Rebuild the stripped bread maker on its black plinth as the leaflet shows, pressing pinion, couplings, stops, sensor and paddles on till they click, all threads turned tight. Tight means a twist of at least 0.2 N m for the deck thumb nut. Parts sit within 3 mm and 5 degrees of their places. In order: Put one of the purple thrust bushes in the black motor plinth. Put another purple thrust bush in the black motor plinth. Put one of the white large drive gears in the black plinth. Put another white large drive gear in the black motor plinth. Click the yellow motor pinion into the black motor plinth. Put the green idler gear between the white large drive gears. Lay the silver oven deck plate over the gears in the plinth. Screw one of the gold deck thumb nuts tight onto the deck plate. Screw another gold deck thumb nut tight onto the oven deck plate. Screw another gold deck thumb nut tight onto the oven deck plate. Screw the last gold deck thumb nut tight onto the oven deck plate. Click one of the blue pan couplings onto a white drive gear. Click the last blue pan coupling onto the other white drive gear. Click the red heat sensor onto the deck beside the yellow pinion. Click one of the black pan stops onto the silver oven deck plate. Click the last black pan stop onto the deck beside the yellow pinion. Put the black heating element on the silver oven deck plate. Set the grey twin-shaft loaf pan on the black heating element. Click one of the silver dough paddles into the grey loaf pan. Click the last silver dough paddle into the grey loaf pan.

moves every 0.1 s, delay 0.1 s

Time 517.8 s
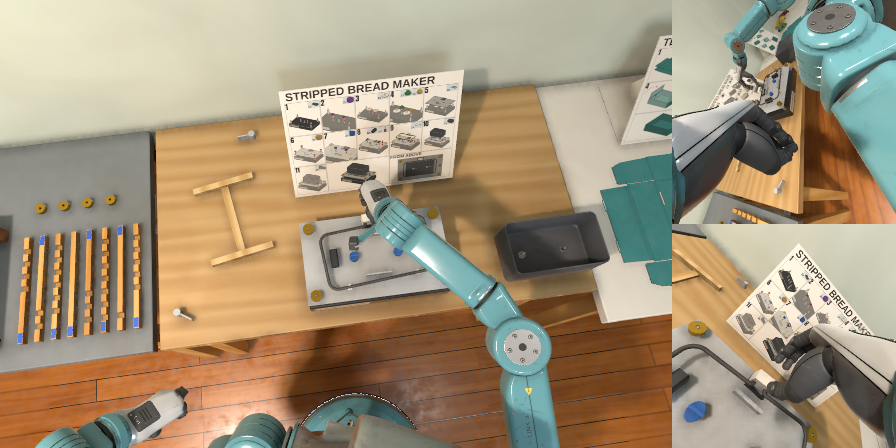C572 R516752344500600500478500598030t515524624i524570626m507569625e573707268 L426729240500600500424500435000t514456619i521455624m505454623e397741191

R501504500501500500500 Lt502487493i499508496m499508495
R501509499503500501500 Lt498508504i504494503m499494503
R501516498504500501500e513510503 Lt498508504i503494503m498494504
R501521498504500501500e513518504 Lt497508503
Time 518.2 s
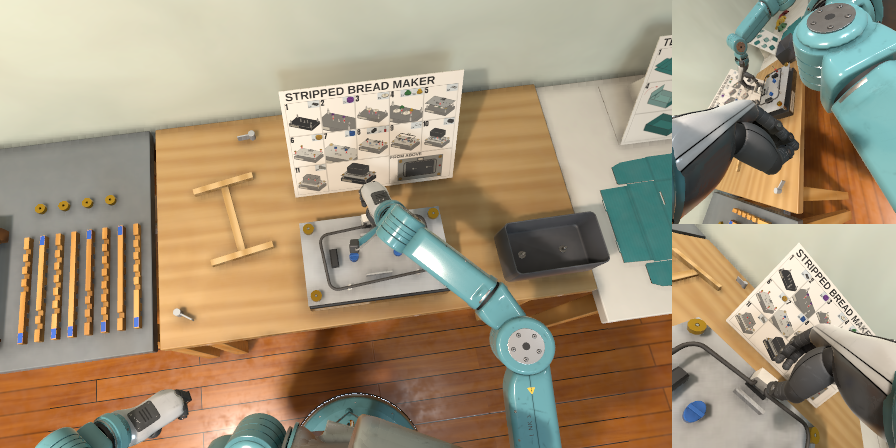C572 R516755344499600504478496597030t515524624i524570626m507569625e576709268 L426729240500600500424500435000t515460621i526450626m506450625e397741191

R500521499503500501500e510520503 Lt498504501
R500515500e505516502 Li499500500m500499500
R500508501 Lt501501501m500500499
hold
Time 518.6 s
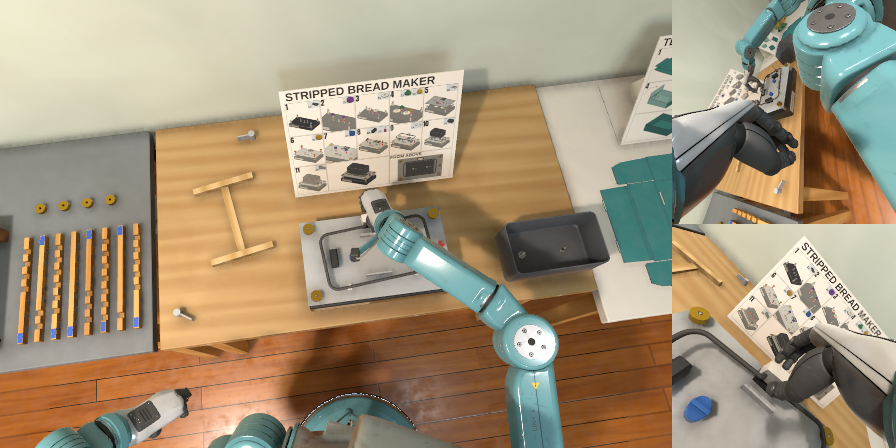C572 R517762344498600507478493597030t515524624i524570626m507569625e579716269 L426729240500600500424500435001t513464623i525449626m505448626e397741191

Lt501500501
Lt501499501m501501500
Lt501498501
Rt500504500i500496500m500498500 Lt501497501i500500499
Rt500506500i500494500m500495500 Lt501496500i499501499
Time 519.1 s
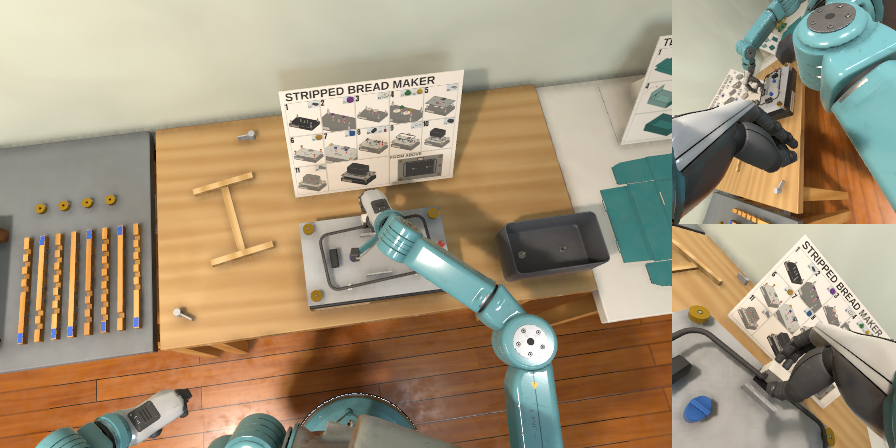C572 R517762344498600507478493597029t515525624i524569626m507569625e579716269 L426729240500600500424500435000t514463624i524450626m506449626e397741191

Ri500494500 Lt501495500
Rt500505500i500493500m500495500 Lt501495500
Rt500504500i500493500m500495500 Lt501494498i500500499m500503498
Rt500504500i500493499m500495500 Lt501496499i500499500m500502499
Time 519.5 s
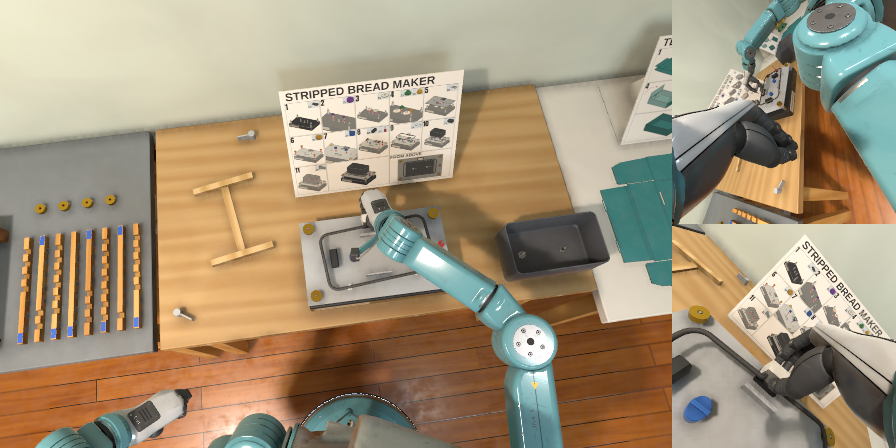C572 R517762344498600507478493597016t515531625i524562626m507563625e579716269 L426729240500600500424500435000t514460625i523452625m506449626e397741191

Rt500499500i499499499m500495500
Rt500506498i499495498m499498499 Lt501496499
Rt502516495i498491497m499495497 Lm500501499
Rt503526491i498487496m499491495
Rt503528489i497486495m499490495
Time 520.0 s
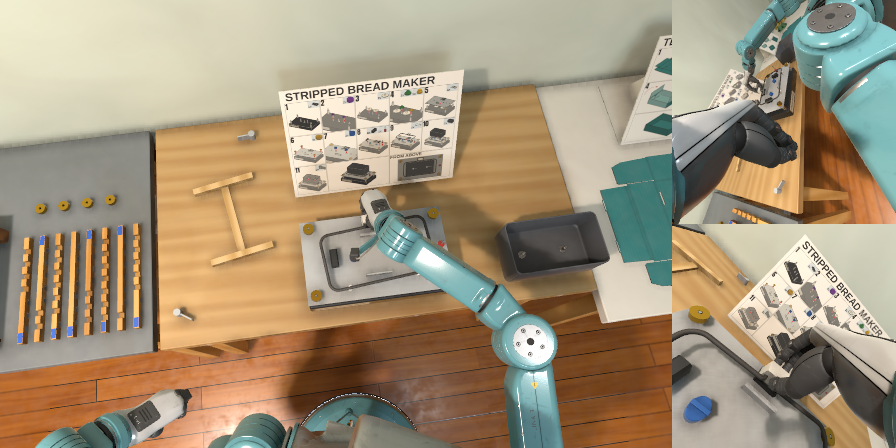C572 R516762344498600506478493597013t515532624i524559626m506560625e579716269 L426729240500600500424500435000t514461625i523453625m506450625e397741191

Rt503527490
Lt501496498i501499500
Rt503526490i498485495m500490495
hold
hold
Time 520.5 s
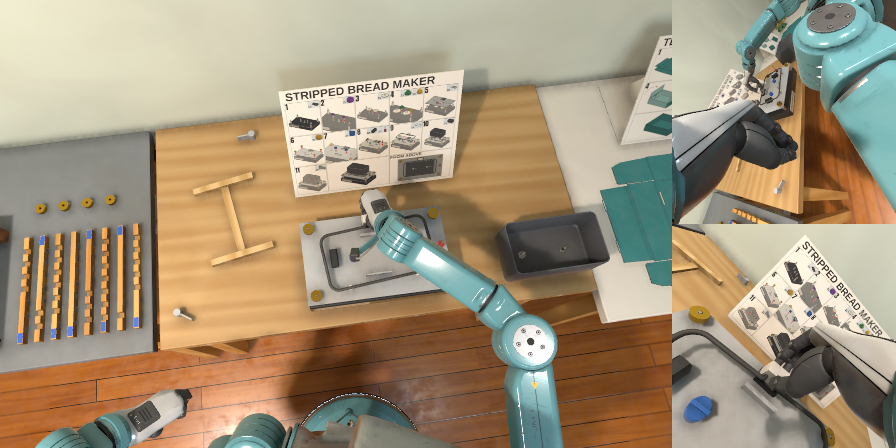C572 R517762344498600507478493597012t515532624i525559626m506560625e579716269 L426729240500600500424500435000t514461624i523453625m506450625e397741191

R500499500
R500498500
R500498500501502500500
R501499499501504500500
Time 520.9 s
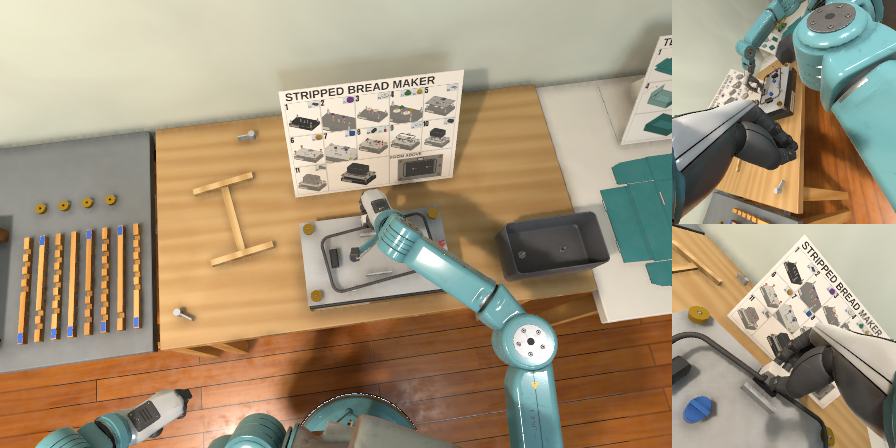C572 R517762344498600507479493598012t514532624i525558626m506560625e579715269 L426729240500600500424500435000t514461624i523453624m506450625e397741191

R502499499501505500500 Li501498501
R502499500501505500500
R502499500500505500500
R501500499500504500500
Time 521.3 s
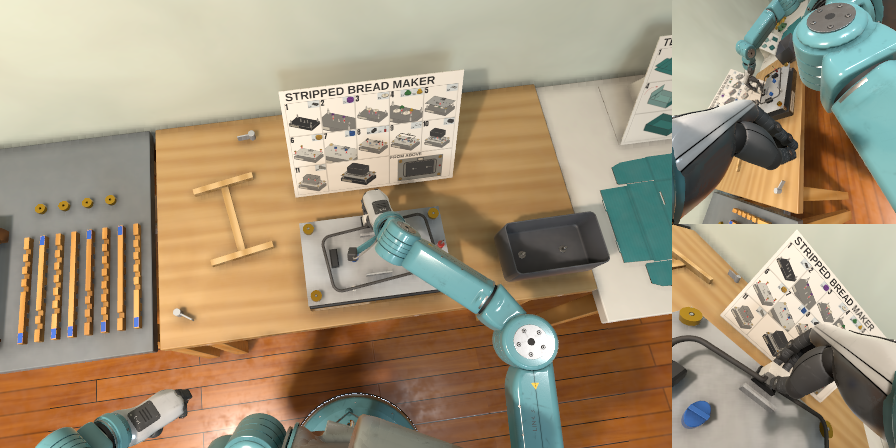C572 R517762344499600508486492599012t513532624i525558626m506560625e579715269 L426729240500600500424500435000t515460624i524451625m506450625e397741191

Lt500497499i499500499
Rt506526490i496487495m499489495
R501499500 Li499501499
hold
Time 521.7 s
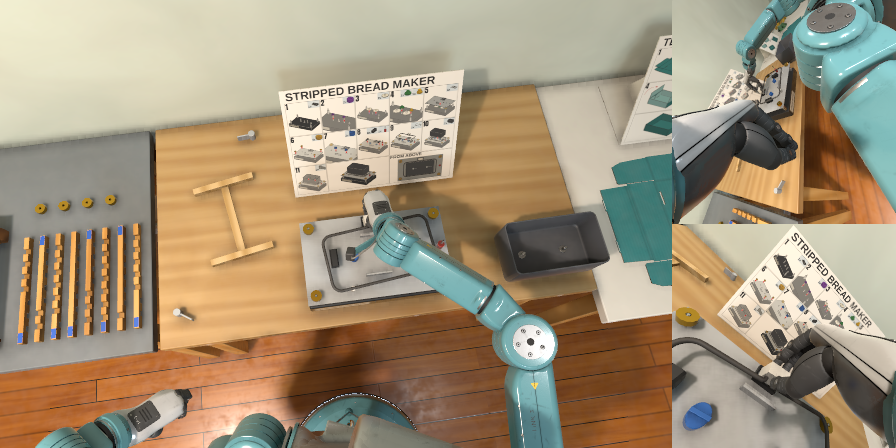C572 R518762343499600508488492599012t513532624i524558626m506560625e579715269 L426729240500600500424500435000t514460624i523453625m506450625e397741191

hold
hold
R500499501499501499500 Li501498500
R499500501497502499500
R499500500496503499500
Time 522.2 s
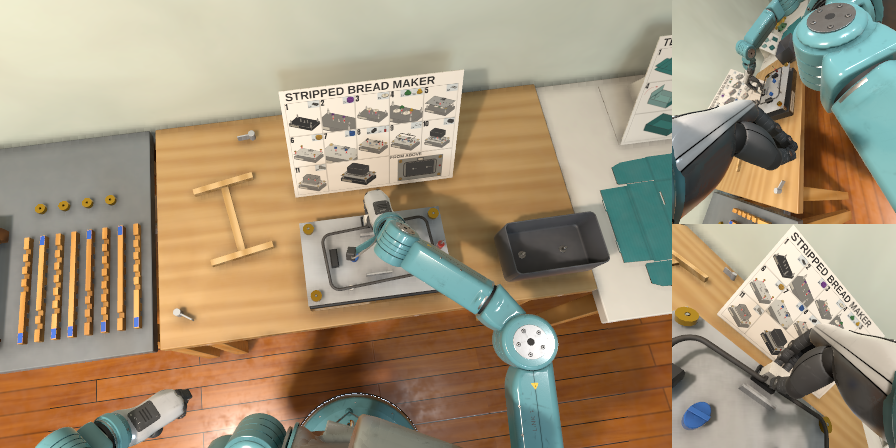C572 R518761344499600507489493599012t514532624i523559626m506560625e577715269 L426729240500600500424500435000t514461624i523453624m506450625e397741191

R500500500495503500500
R500499501496502500500
R500499502496502499500
hold
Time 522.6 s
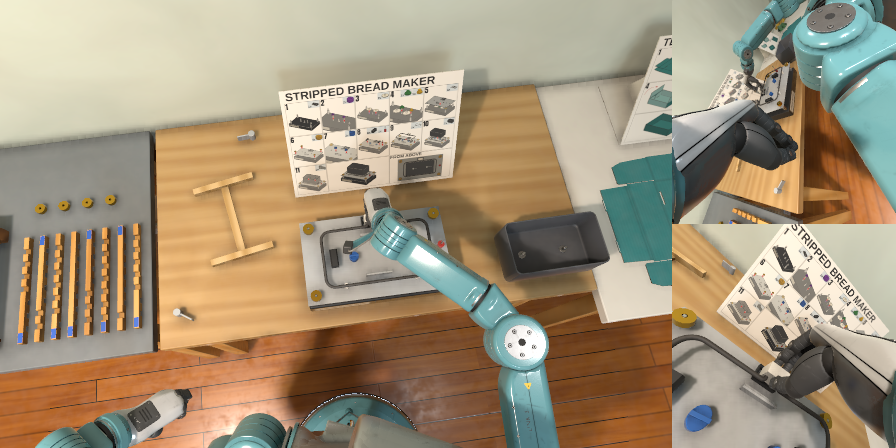C572 R518762344500600501492499600012t514532625i523559626m506560624e573715269 L426729240500600500424500435000t514461624i523453624m506450625e397741191

hold
hold
hold
hold
hold
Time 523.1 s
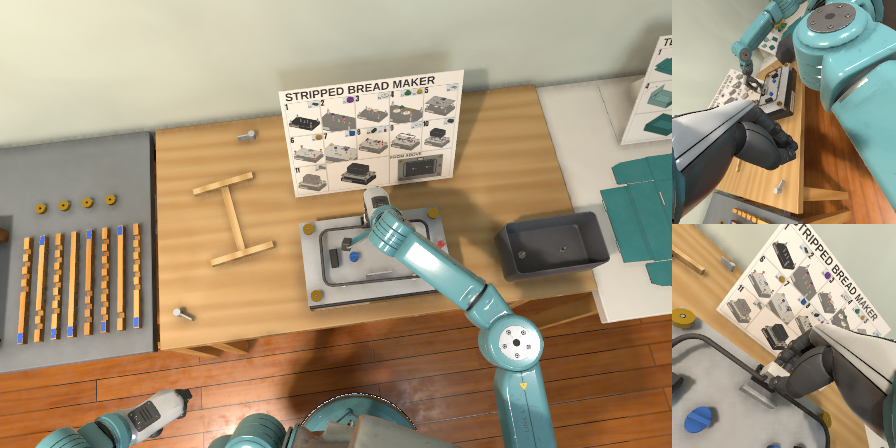C572 R518762344501600500493500600012t515532625i523559626m506559624e572715269 L426729240500600500424500435000t514461624i523453624m506450625e397741191

R500500499500499502500
R500500499500498503500
R501500499501498504500
R501499499501498504500
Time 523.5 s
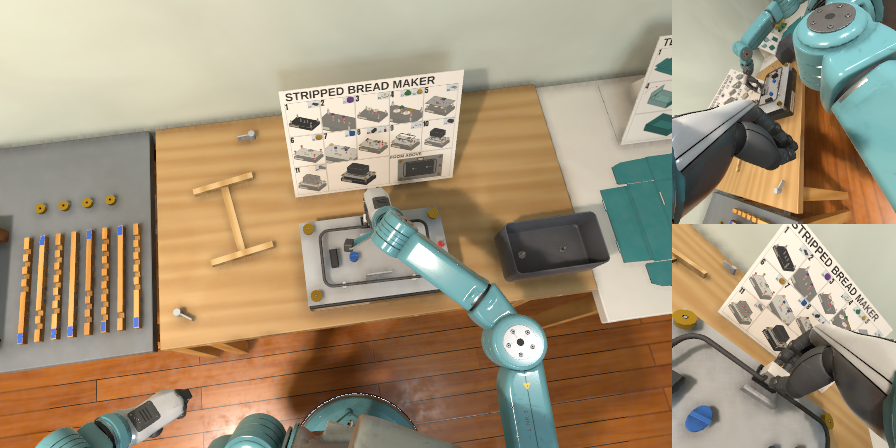C572 R518762344497600501491499600012t515532625i523559626m506559624e575715269 L426729240500600500424500435000t514461624i523453624m506450625e397741191

hold
R500500500
R500502501498500500500
R500503501497500500500
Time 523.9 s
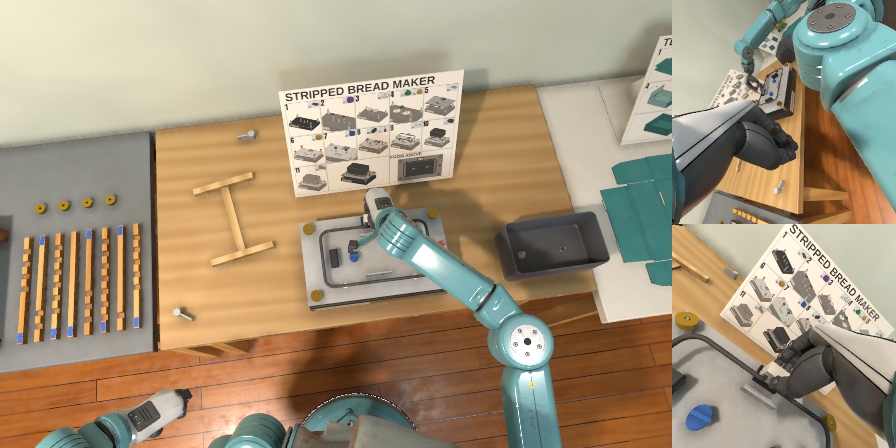C572 R518762344495600501490499599012t515532625i523559626m506559624e577716269 L426729240500600500424500435000t514461624i523453624m506450625e397741191

R499504501496500500500
R500504501496500499500
R500505502496500499500t504527489m500491496
R500504501496500500500
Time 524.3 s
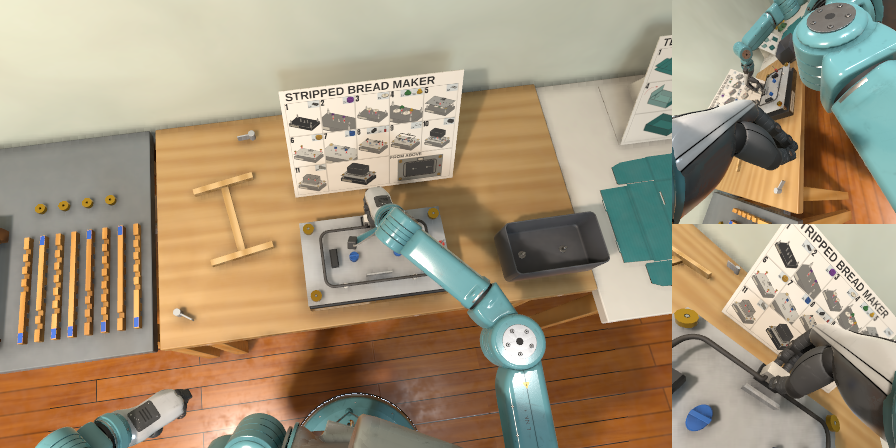C572 R517764344496600495490504599012t514532625i523559626m506559624e573717269 L426729240500600500424500435000t514461624i523453624m506450625e397741191

R500503501497500500500 Lt500497499
hold
hold
hold
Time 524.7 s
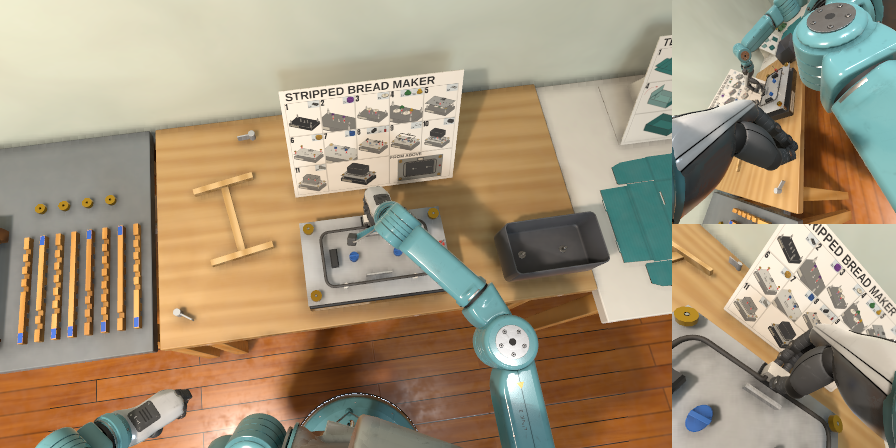C572 R517765344495600493490506599013t514531625i523559626m507560625e571718269 L426729240500600500424500435000t514461624i523453624m506450625e397741191

hold
R500501500t502514496i499493498m500495499
Rt499500500i500499500m500499500
Rt500499500i500501500m500501500
Rt500499500i500502500m500502500
Rt500499500i500502500m500502500
Rt500498500i500503500m500503500
Rt501494499i500508499m500507500 Lt501496499
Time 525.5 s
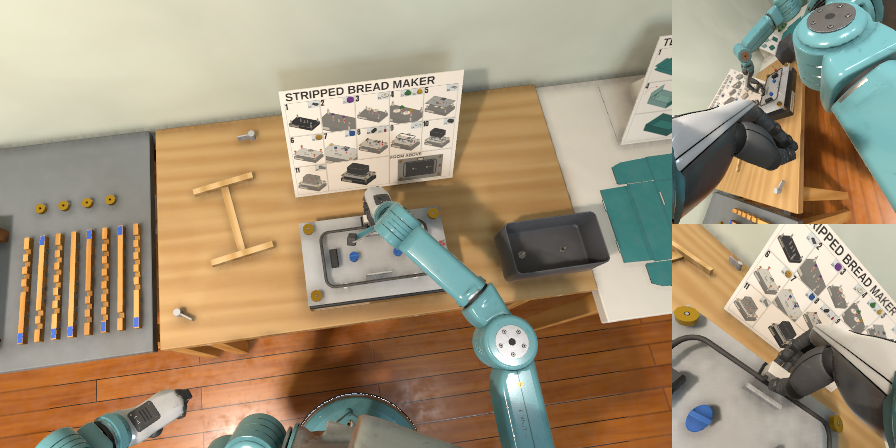C572 R517765344495600493490507599019t514529625i523562626m507562625e571718269 L426729240500600500424500435000t514461624i523453624m506450625e397741191

Rt501496499
Rm500504500
Ri500501500
hold
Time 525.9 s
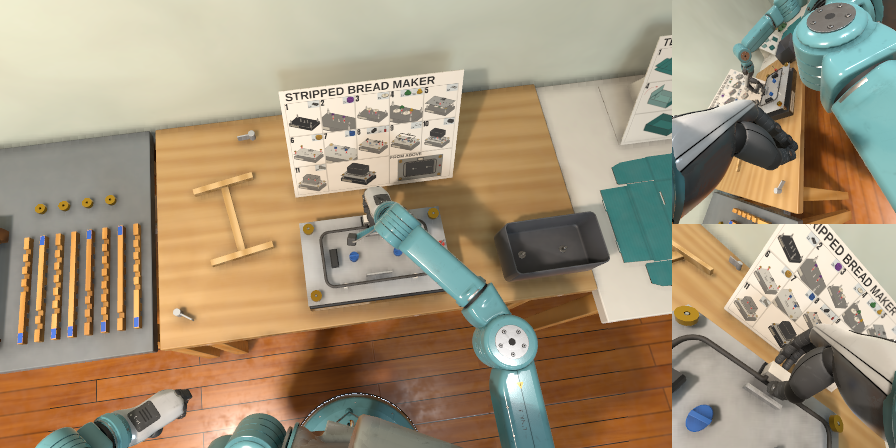C572 R517765344496600493490507599029t515525624i523568625m507568625e571718269 L426729240500600500424500435000t514461624i523453625m506450625e397741191

hold
R500493500501500499500
R500485500503500498500
R499476499504500498500
R500472499504500498500
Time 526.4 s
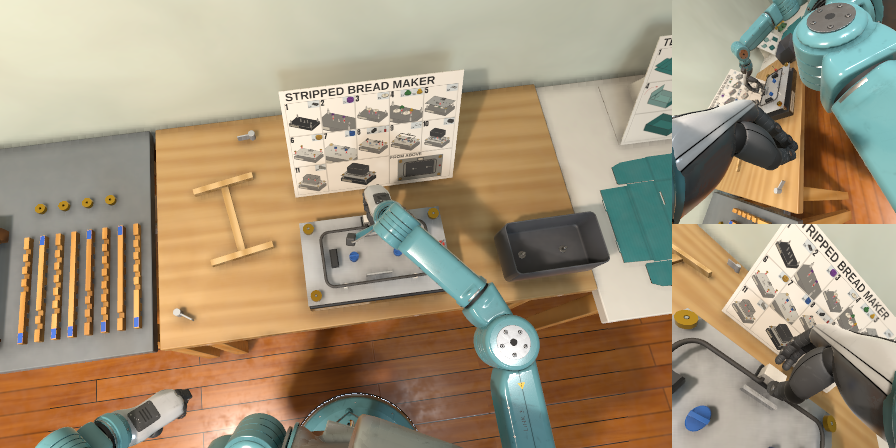C572 R517759344498600496490504599028t515525624i523568625m507568625e572715269 L426729240500600500424500435000t514461624i523453625m506450625e397741191

R500475499503500498500
R500481500503500498500
R499490500
hold
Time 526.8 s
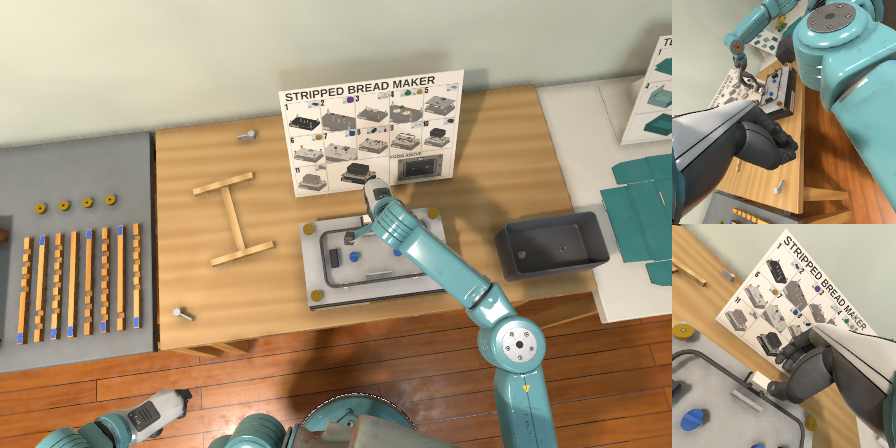C572 R517751344500600500490500600028t515525624i523568625m507568625e572711268 L426729240500600500424500435000t514461624i523453625m506450625e397741191

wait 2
Rt500498501i501504500
Rt500485502i501520500m500511501
R500500500t499464498i500542493m499532498
Rt500450488i498549486m498549490
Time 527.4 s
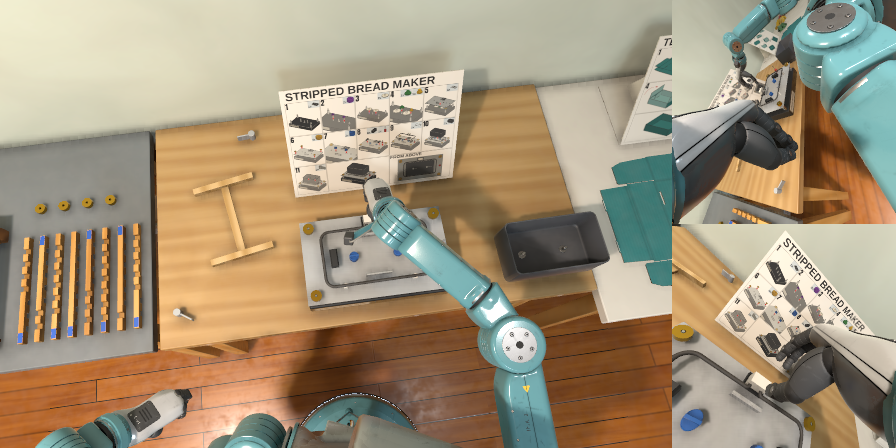C572 R517751344500600500490500599060t514510626i524589625m507581626e571711268 L426729240500600500424500435000t514461624i523453625m506450625e397741191

Rt500455482i497540483m498544486
Rt500472484i497523487m498532485
Rt501488490
hold
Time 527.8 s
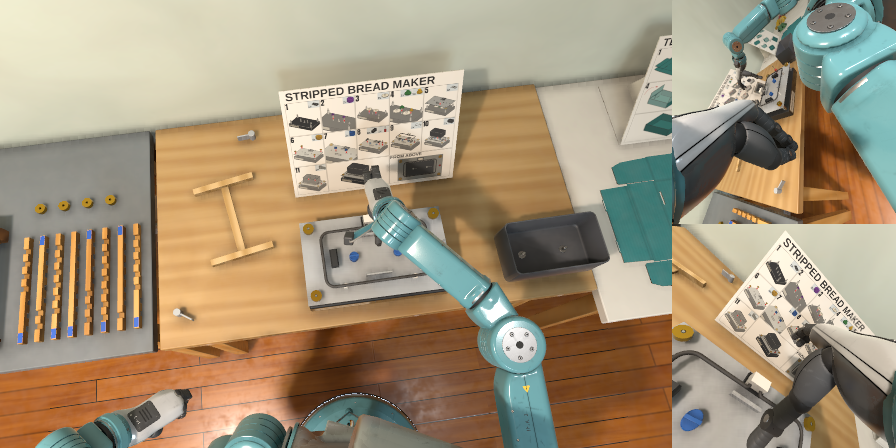C572 R517751344500600500490500599096t514465608i521629608m504628610e571711268 L426729240500600500424500435000t514461624i523453625m506450625e397741191

Ri500501499
R504500499t500499499
R512501498e516495500
R525501497
